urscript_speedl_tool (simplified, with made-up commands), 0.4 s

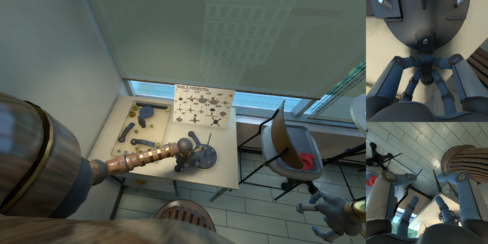R 556 769 32, 0 100 0, -95 0 31, 80, tips 0 -50 179, 50 0 179, 0 50 179, -50 0 179. L 22 1000 334, 5 100 2, 92 -4 -38, 34, tips 0 27 178, 26 -5 177, 4 -26 177, -25 4 176. Base. Camera 1903, 0 84 55, 100 0 0

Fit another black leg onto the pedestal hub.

right: speedl(in_tool([0.000, 0.000, 0.000, 0.00, 0.00, 0.00]), a=5)
right: rq_move(151)
right: set_thumb([0.000, 0.000, 0.000])
right: set_index([0.000, 0.000, 0.000])
right: set_middle([0.000, 0.000, 0.000])
right: set_ring([0.000, 0.000, 0.000])
left: speedl(in_tool([0.000, 0.000, 0.000, 0.00, 0.00, 0.00]), a=5)
left: rq_move(202)
left: set_thumb([-0.003, 0.028, 0.008])
left: set_index([0.037, -0.016, 0.012])
left: set_middle([0.014, -0.034, 0.012])
left: set_ring([-0.035, 0.011, 0.010])
set_base([0.000, 0.000, 0.000])
